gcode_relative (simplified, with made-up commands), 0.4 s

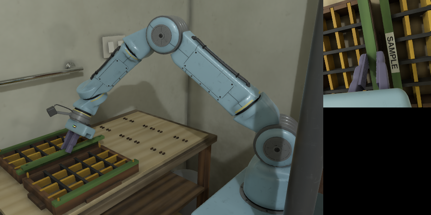R 595 323 90, -1 61 -79, 100 2 0, 16. Base. Camera -173 700 500, 64 -69 -33, -73 -68 -1

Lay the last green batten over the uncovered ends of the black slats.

G91 G1 X0.0 Y2.3 Z-4.4 A0.0 B0.0 C0.0 S0.0
